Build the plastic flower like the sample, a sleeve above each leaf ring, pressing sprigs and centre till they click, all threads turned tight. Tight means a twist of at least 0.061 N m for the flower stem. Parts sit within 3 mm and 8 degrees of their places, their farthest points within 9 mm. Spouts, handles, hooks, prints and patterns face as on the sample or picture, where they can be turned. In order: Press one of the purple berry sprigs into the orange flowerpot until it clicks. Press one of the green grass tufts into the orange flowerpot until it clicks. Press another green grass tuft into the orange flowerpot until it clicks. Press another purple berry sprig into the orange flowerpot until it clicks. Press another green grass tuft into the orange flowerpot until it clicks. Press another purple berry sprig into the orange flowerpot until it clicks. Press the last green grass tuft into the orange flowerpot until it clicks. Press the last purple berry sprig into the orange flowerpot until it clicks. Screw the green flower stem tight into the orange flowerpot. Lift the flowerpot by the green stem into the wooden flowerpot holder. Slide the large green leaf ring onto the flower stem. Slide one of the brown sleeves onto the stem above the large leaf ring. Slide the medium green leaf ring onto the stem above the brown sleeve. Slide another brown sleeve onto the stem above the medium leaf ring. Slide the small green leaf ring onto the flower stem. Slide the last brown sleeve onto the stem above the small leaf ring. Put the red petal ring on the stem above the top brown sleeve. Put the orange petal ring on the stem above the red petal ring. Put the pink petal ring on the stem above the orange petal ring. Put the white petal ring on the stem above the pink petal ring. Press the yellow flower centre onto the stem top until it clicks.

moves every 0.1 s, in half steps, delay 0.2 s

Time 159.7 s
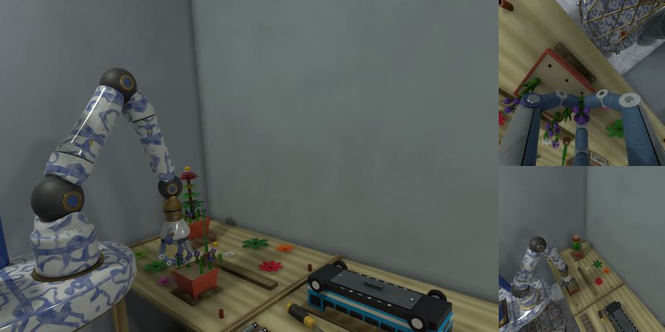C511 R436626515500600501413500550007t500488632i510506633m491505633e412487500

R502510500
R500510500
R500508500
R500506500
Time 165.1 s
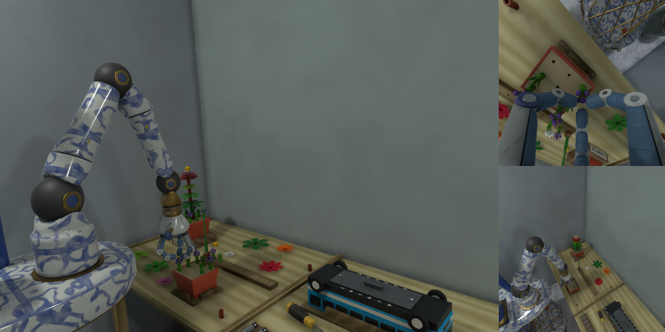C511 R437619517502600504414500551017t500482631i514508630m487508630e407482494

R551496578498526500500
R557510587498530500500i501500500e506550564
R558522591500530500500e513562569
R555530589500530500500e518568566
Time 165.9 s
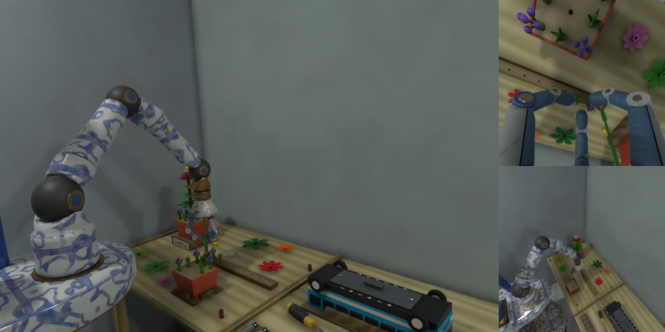C511 R458622550500600500440500580025t500479632i517510633m483510633e411505518

R522554530502512500500
R511540514
R503524504
R500512500
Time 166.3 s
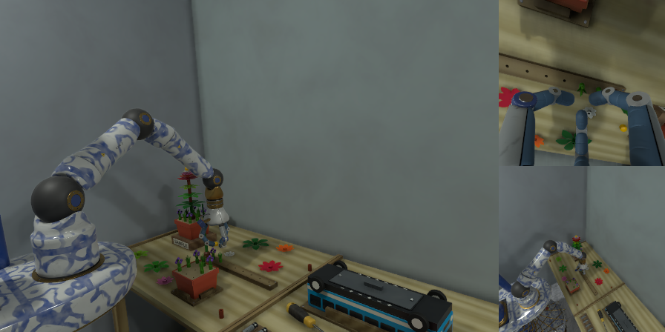C511 R464633560500600499449500586025t500479632i518510633m483510633e416518524

hold
hold
hold
R498510498500502500500
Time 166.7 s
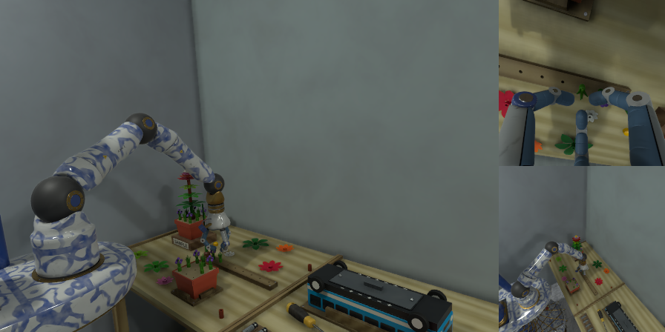C511 R464636560500600500449500586025t500479632i518510633m483510633e416518524

R497522496
R497530496
R500532498
R500532500
R500526500
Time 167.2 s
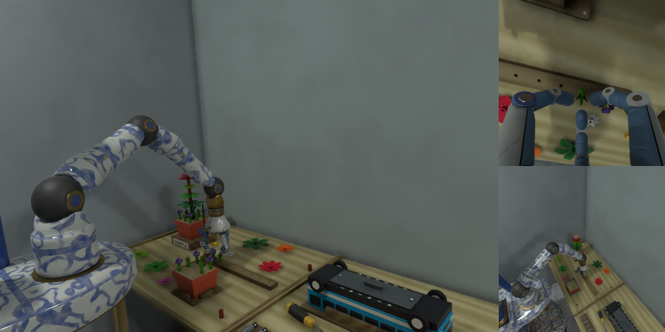C511 R463641560500600500450500587025t500479632i518510633m483510633e418522525

R500516500
R500508500t500503500i497498500m503499500
R500504500t500505500i495497500m504498500
R500504500m504498500
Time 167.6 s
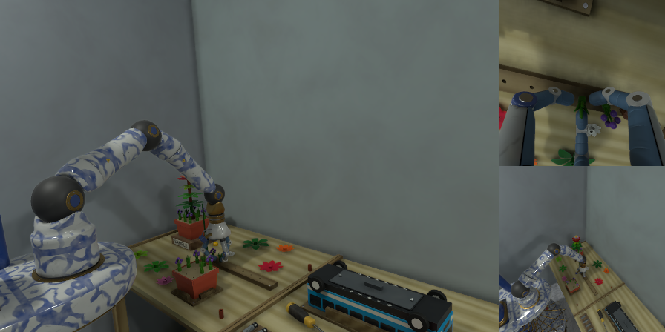C511 R463645560500600500450500587025t500479632i517510633m483510633e419525526

Rt500504500i495497500m504497500
Rt500504501i495497500m504497500
Ri495497500m504498500
Rt500504500i495497500m505498500
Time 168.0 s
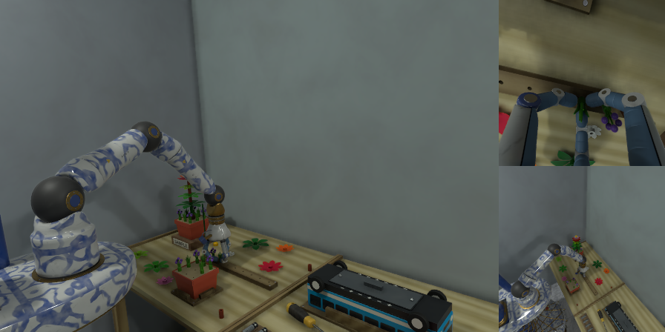C511 R463646560500600500450500587013t500485632i512507633m487507633e419525526

Rt500501499i498499499m502500499
Rt500502497i496498496m504498496
Rt500504496i493496493m507496494
Ri493496494m506496495
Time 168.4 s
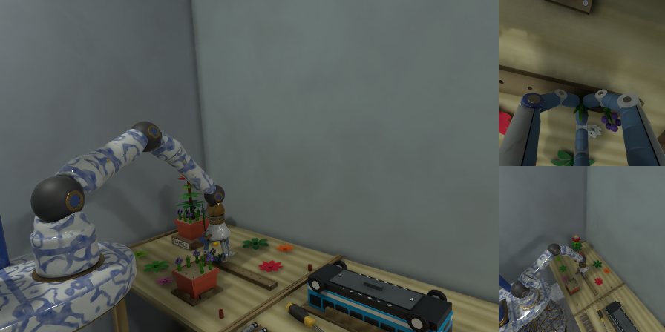C511 R463646560500600500450500587009t500487633i510505634m489506633e419525526

R500498500t500504498i494497496
R500488500
R500476498
R499454496
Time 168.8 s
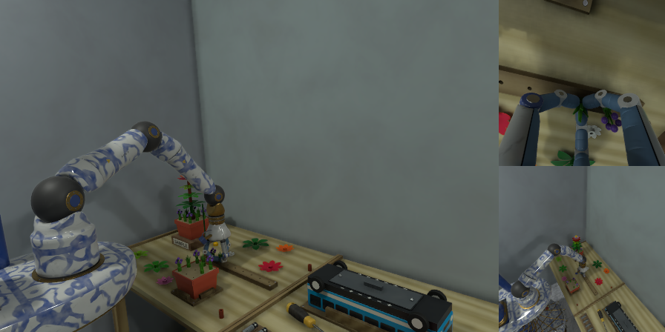C511 R463646560500600500450500587007t500487632i509505632m490505632e419524525

R499434494e481452487
R493416483e474436480
R484410466e472424469
R475416446e470418459
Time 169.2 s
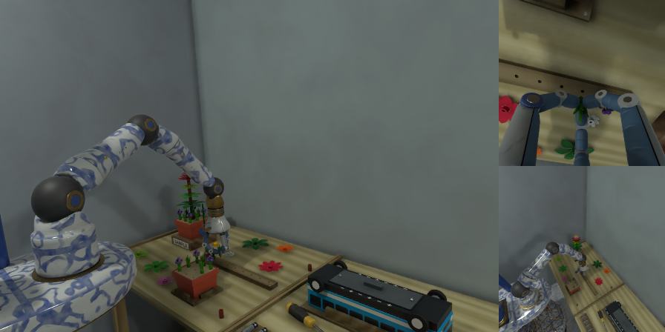C511 R463635559500600501450500587007t500488632i509505632m490505632e415514522

R471426430e470418451
R464442417498498502500e472424446
R458458408e475432446
R455474403e479440445
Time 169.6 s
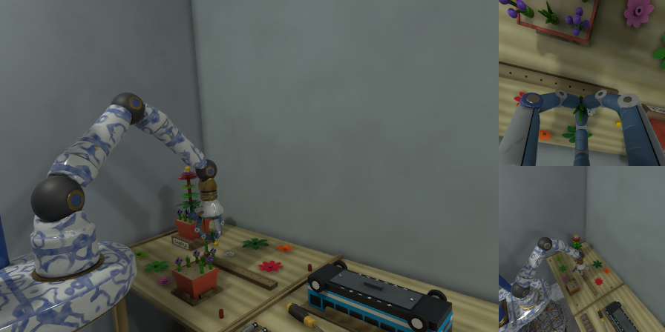C511 R458618546500600501450499587007t500488632i509505632m490505632e409497512

R457490400498498500500e486452448
R457508400e495464454
R458522406498498500500e505476464
R465534421e518492478
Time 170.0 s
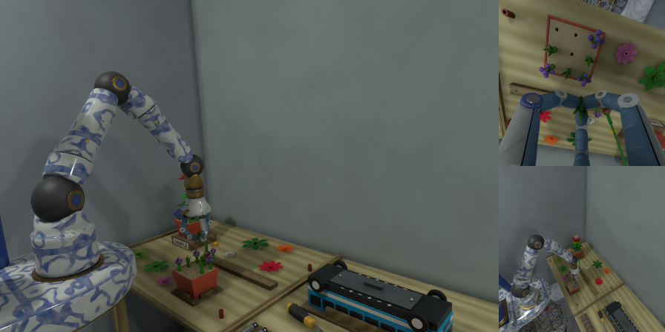C511 R449614526500600501449499586007t500488632i509505632m490505632e406486500

R472544438
R485544462
R492538481
R499524494
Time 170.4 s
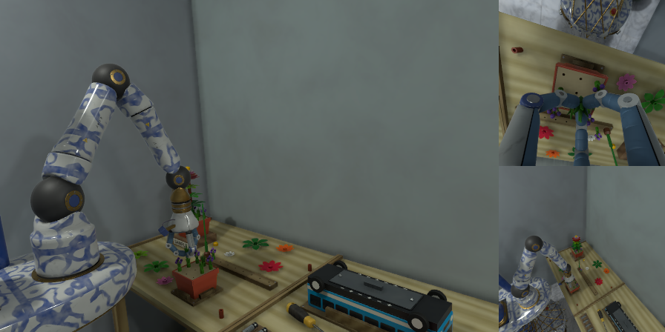C511 R442621511500600501448499586007t500488632i509505632m490505632e412485497

R500512498
R500504500
hold
hold
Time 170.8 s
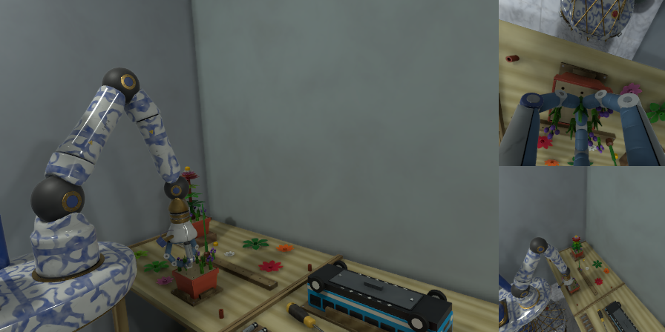C511 R442626509500600501448499585007t500488632i509505632m490505632e415487498

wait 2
R500504500498500502500
R498510500
R498512502
R500510500
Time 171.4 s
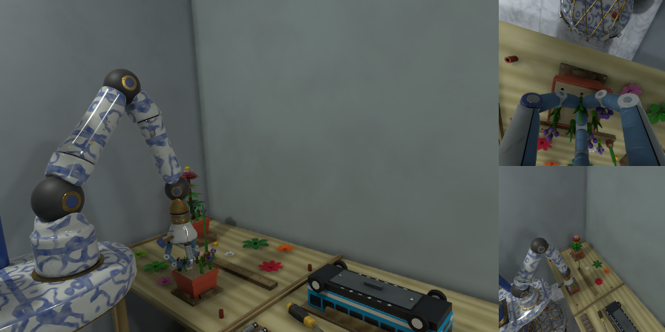C511 R442627509499600500448500585007t500488632i509505632m490505632e415488499

R500510500
R500508500
R500504500
hold
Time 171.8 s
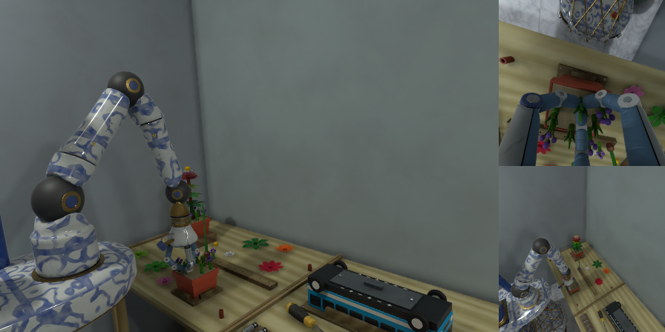C511 R442629510499600500448500586007t500488632i509505632m490505632e417490500

hold
R500506500t500509495i488493491m512493491
R500512500t500515489i480489481m520488481
R500516498t500519484i476486474m524486474
R500516498m525485474
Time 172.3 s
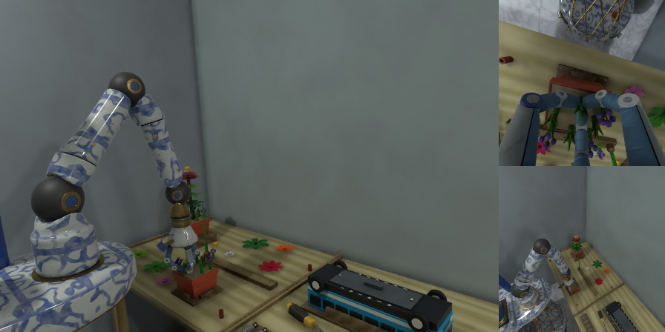C511 R442630510499600500448500586007t500488632i509505632m490505632e419491500

R500520500t500519485
R500524500m525486475
hold
Rt500514490i480488482m520488483
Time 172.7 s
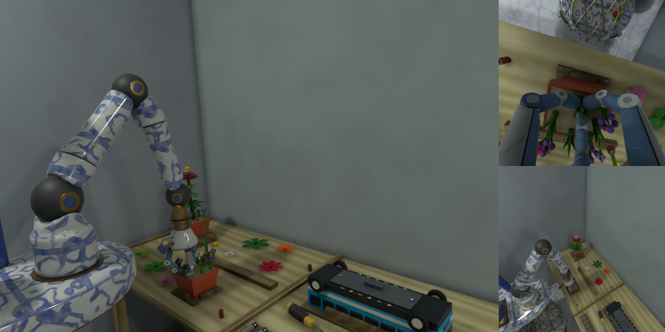C511 R442631509499600500448499585007t500488631i509505631m489506631e420491500

R500512500t500505497i492495495m508495495
R500502500498502502500t500499501i500500501m500500501
R500498500t500499500
R500496500500500500500t500498500i502501500m498501500
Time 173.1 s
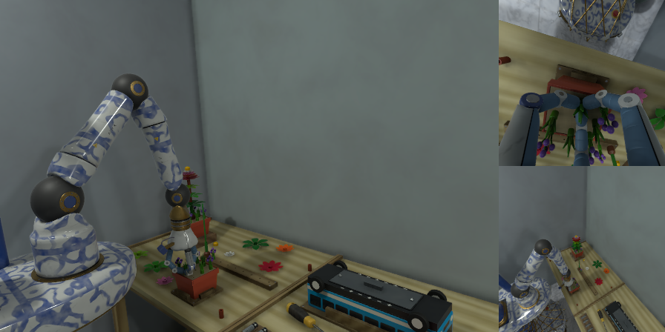C511 R442631510499600500449499586007t500488631i509505631m489506631e419491500

Rt500497500i502501500m498501500
Rt500494500i507504500m495503500
hold
Rt500496501m496503501
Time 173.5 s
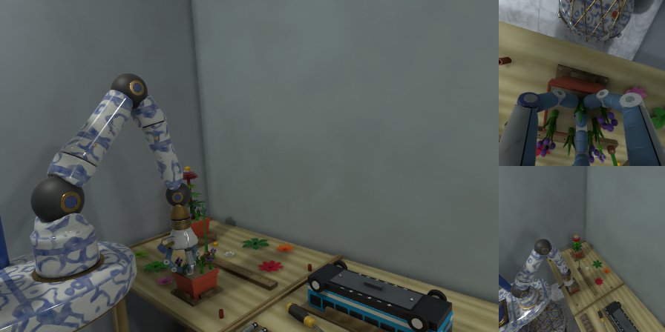C511 R442631510499600500449499586014t500484631i512507632m487507632e419491500

R500498500
R500490500t500496501i504502501m496503501
R500480498
R500466498
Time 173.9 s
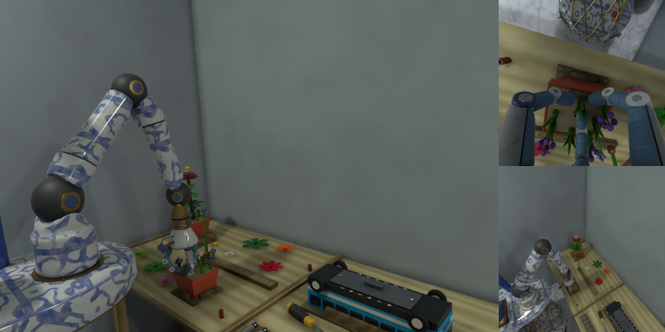C511 R442630510499600500449499586025t500479632i517510632m483510632e418490500

R500454502e457472490
R502450512500498502500i501501500e453474490
R505452526502494502500e462478491
R512464544504488501500
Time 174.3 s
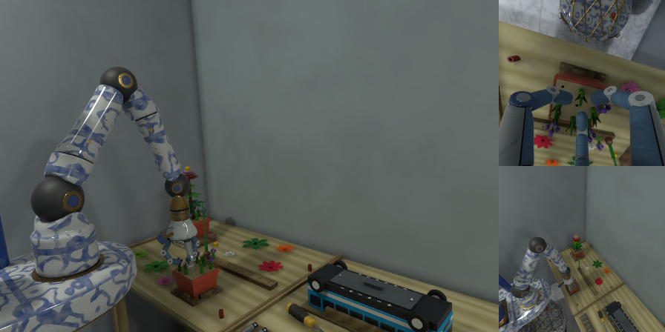C511 R442620511498600501448499585031t500477632i520511633m480512633e411485497

R518480564506484501500
R523498579506480501500
R527508589508476500500
R526516593509476502500
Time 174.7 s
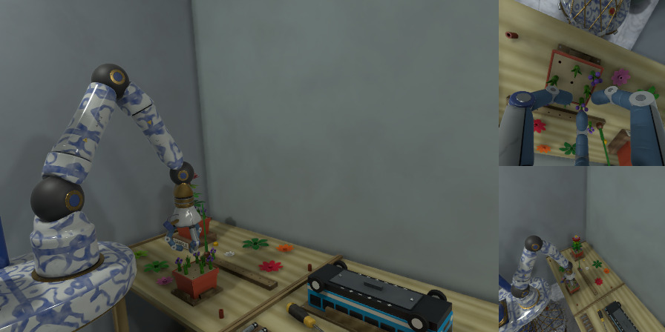C511 R445616523497600504439496579031t500476632i520512633m480512633e409485499

R526524593509476502500
R528530592511476502500e530548539
R527532591510476500500e530552539
R525536589510476500500e533556536
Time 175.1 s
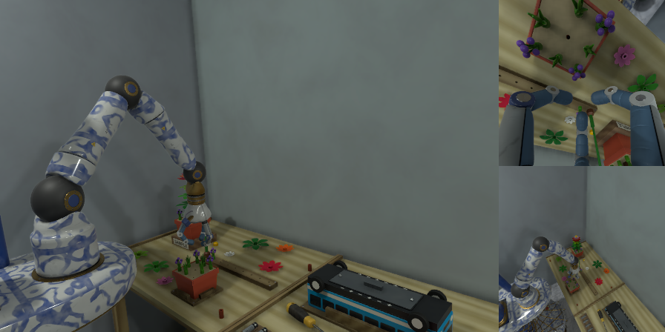C511 R451622545494599509425490565031t500476632i520512633m480512633e414494507

R525540587510478500500e535560532
R522540575509482502500e532560529
R518538562508484500500
R512532541506490499500
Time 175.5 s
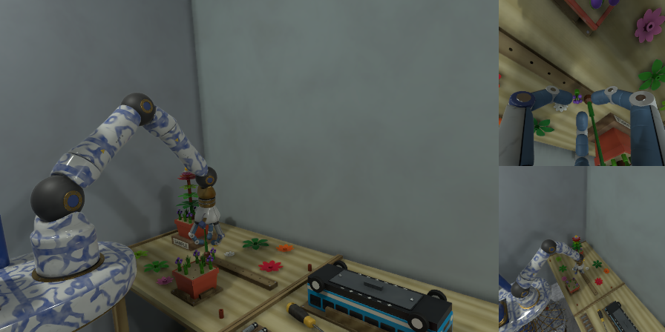C511 R455629561491599512417486553031t500476632i520512633m480512633e421507515

R506526521504494499500
R502518510
R503510504
hold
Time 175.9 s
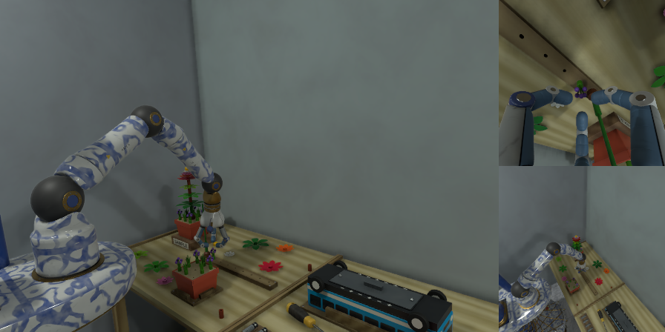C511 R457634567490598514414485548031t500476632i520512633m480512633e424514518

R500500498
hold
hold
hold
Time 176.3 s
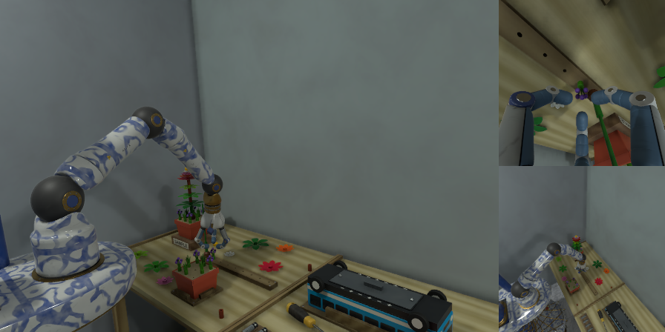C511 R457635567491598515414485548031t500476632i520512633m480512633e424514518

R500510500
R498522498
R498532498
R500534500t500503500i497498500m503498500
R500534500t500505500i495497500m505497500
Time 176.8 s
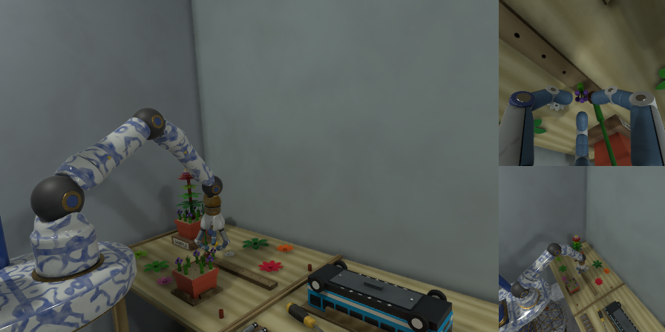C511 R457638567491598515414485548031t500476632i520512633m480512633e425516518

R500528498t500505500
R500520498502502500500t500504500i495497500m505497500
R500512500t500503500i495497500m505497500
Rt500503500i495497500m505497500
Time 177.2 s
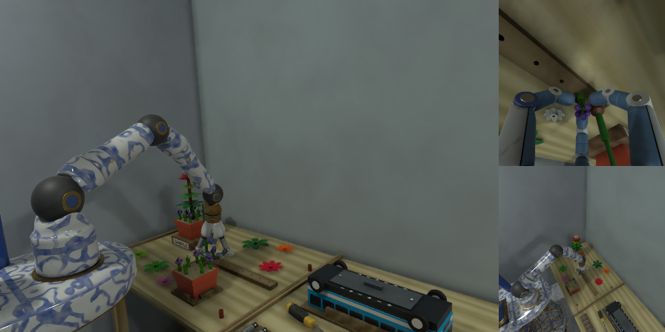C511 R457645567491598515414484548021t500481632i516509633m484509633e427521519

Rt500504500i495497499m505497499
Rt500504500i495497499m505497499
Rt500504500i495497500m505497500
Rt500504500i500501500m500500499
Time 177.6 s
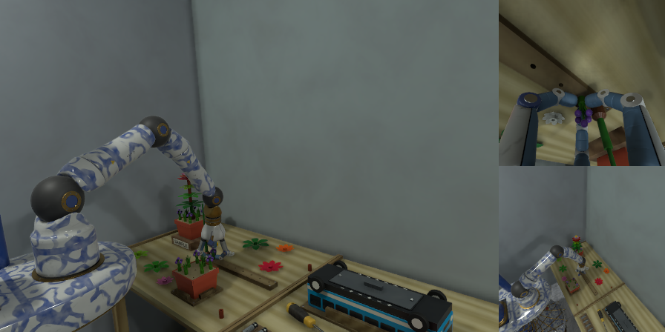C511 R456646567491598516414484549010t500485633i511506633m489506633e427521519

Rt500500499i498499498m502499498
Rt500502498i495497496m505497496
Rt500503497i492495494m508495494
R500498500i493496495
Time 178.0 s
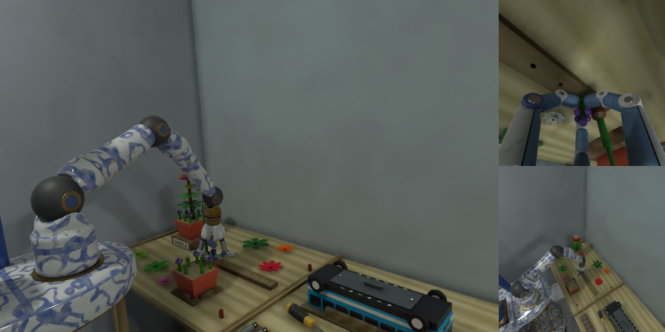C511 R457646567491598516414484549008t500487633i510506633m490506633e427521519

R500490500t500503498i495498496m506497496
R500476500i495498497m505498497
R500454498m506497497
R501434494t500504498i494497496m506497496e479454488
